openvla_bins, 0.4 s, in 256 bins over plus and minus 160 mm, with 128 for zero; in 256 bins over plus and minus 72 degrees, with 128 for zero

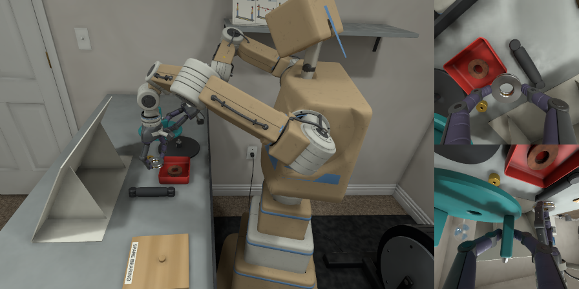R -196 -62 975, -81 58 -4, 40 51 -77, 11, tips 0 -13 145, 0 14 146. L -212 56 916, -4 84 54, -47 46 -75, 48, tips 0 33 145, 0 -32 146. Base. Camera 653, 4 -84 -54

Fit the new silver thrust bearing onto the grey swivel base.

128 128 128 128 128 128 0 128 128 128 128 128 128 128 128 128 128 128 128 67 128 128 128 128 128 128 130 129 114
